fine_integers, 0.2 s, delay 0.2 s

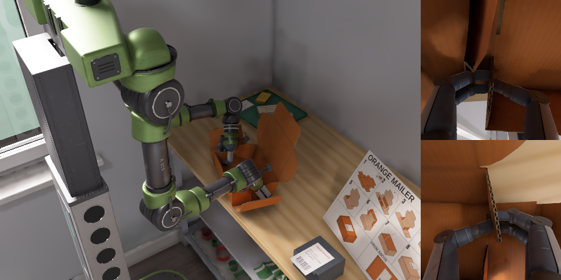R 495 -114 28, 45 -7 -89, -15 -99 0, 0, tips 0 -2 122, 12 11 129, -12 11 131. L 473 140 19, -25 8 -96, -26 -97 -1, 0, tips 0 6 126, 12 -8 131, -12 -9 128. Base. Camera -287 -1188 1296, 37 70 -60, 86 -51 -6
49496,-11404,2828,30095,-2195,7254,0,0,-188,12212,1151,1067,12907,-1152,1112,13123,47255,13961,1918,-30417,3987,4036,0,0,596,12626,1151,-798,13075,-1152,-873,12824,0,0,0

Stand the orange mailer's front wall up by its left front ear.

49441,-10758,1921,29897,-3230,7217,0,0,825,11694,1151,-596,12168,-1151,-686,12017,47516,13788,1410,-30515,3877,3965,13,0,-902,11526,1152,603,12073,-1151,630,12124,-16,1,1
